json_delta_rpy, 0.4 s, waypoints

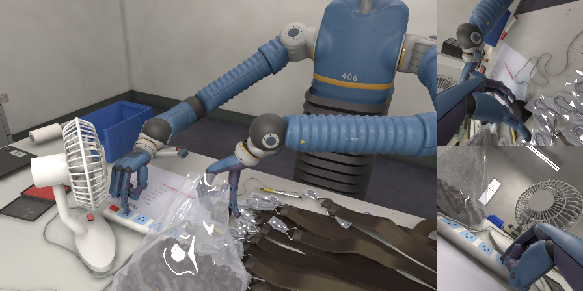R 987 -358 784, 54 17 -83, 84 1 55, 0, tips 22 47 90, 15 42 142, 6 35 80, -9 31 71. L 862 -158 780, 29 6 -95, -2 100 5, 63, tips 15 1 142, 24 -80 142, 6 -75 142, -9 -31 70. Camera 1455 145 1300, -78 -42 -46, -48 88 2

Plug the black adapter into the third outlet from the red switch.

{"right": {"position": {"x": 1.8, "y": 0.3, "z": -8.7}, "rotation": {"roll": 0.0, "pitch": 0.5, "yaw": -0.1}, "thumb": {"thumb_x": -0.1, "thumb_y": -0.1, "thumb_z": -0.1}, "index": {"index_x": -1.8, "index_y": 4.0, "index_z": 1.9}, "middle": {"middle_x": -0.2, "middle_y": -0.2, "middle_z": 0.6}, "ring": {"ring_x": 0.0, "ring_y": 0.0, "ring_z": -0.1}}, "left": {"position": {"x": 0.4, "y": -0.1, "z": -1.7}, "rotation": {"roll": 0.0, "pitch": 0.1, "yaw": 0.0}, "grip": 0.42, "thumb": {"thumb_x": -0.4, "thumb_y": -6.6, "thumb_z": 1.3}, "index": {"index_x": 0.0, "index_y": 8.2, "index_z": 0.0}, "middle": {"middle_x": 0.6, "middle_y": 8.3, "middle_z": 0.0}, "ring": {"ring_x": 0.0, "ring_y": -0.2, "ring_z": -0.3}}}
